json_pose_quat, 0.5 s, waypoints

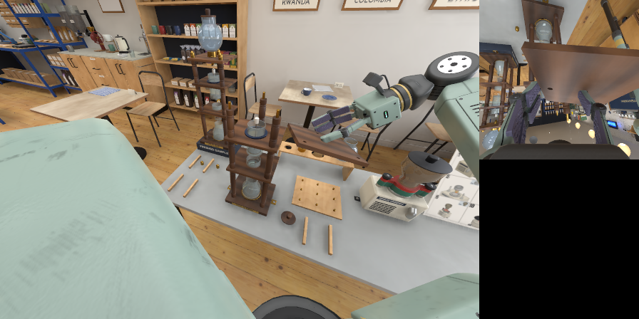R 634 187 383, -58 59 -56, -76 -64 10, 67. Base. Head 48 42. Camera 213 62 615, 50 55 -67, 74 -67 0
{"arm": {"position": [0.634, 0.187, 0.383], "rotation": [0.156, -0.791, 0.392, 0.443], "gripper": 0.067}, "base": [0.000, 0.000, 0.000], "head": [0.833, 0.730]}

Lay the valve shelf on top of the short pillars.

{"arm": {"position": [0.620, 0.265, 0.468], "rotation": [0.158, -0.776, 0.399, 0.463], "gripper": 0.058}, "head": [0.830, 0.730]}
